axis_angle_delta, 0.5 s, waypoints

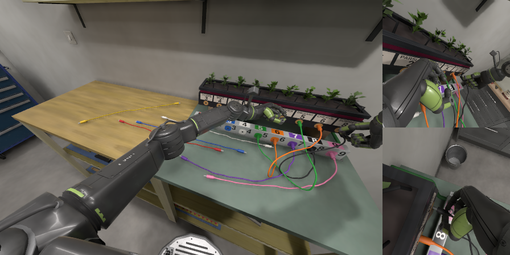R 588 -524 114, 45 43 -78, -18 -81 -56, 2, tips 18 34 106, 18 58 108, 6 45 63, -11 43 56, -22 42 51. L 580 -286 176, -36 -91 -21, -93 37 -1, 9, tips 18 -30 107, 18 -63 107, 6 -44 74, -10 -40 66, -21 -39 60. Base. Camera 106 13 503, 72 15 -68, 20 -98 0

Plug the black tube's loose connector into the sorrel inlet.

right position: 0.8 -0.2 0.1; rotation: -0.50 -0.59 -0.63 0.2; gripper: 0.0; thumb: 0.0 0.7 -0.3; index: 0.1 -0.6 -0.3; middle: 0.0 0.0 0.0; ring: 0.0 0.0 0.0; little: 0.1 -0.1 0.1
left position: -0.1 0.0 0.1; rotation: -0.01 -0.50 0.87 0.3; gripper: 0.9; thumb: 0.0 -0.1 0.0; middle: 0.0 0.1 -0.1; ring: 0.0 0.0 -0.1; little: 0.0 0.0 -0.2
base: 0.0 0.0 0.0
